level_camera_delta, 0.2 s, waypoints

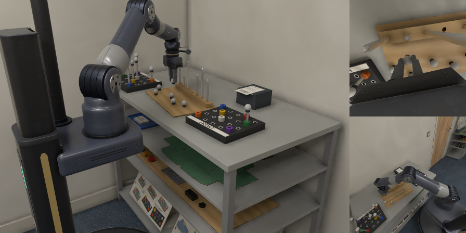R -18 481 1611, 0 100 -1, 54 -1 -84, 23. Base. Camera 556, -1 39 92, 100 2 0

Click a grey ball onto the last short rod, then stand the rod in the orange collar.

R521451506500500500490 B500500500
